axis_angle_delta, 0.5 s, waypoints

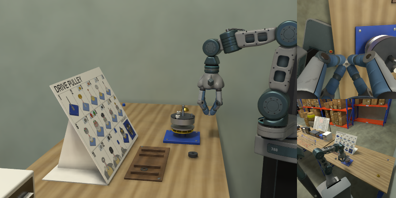R 256 -271 128, 0 0 -100, -41 -91 0, 12, tips 0 -16 157, 17 0 157, 0 15 158, -15 0 157. Base. Camera 1599 252 473, -83 -51 -21, -52 85 1

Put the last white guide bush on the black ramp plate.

position: 1.0 -6.9 2.3; rotation: 0.15 0.13 0.98 2.1; gripper: 0.0; thumb: 0.0 0.8 -0.4; index: -1.2 0.0 -0.6; middle: 0.1 -1.5 -0.8; ring: 1.1 0.0 -0.6
base: 0.0 0.0 0.0
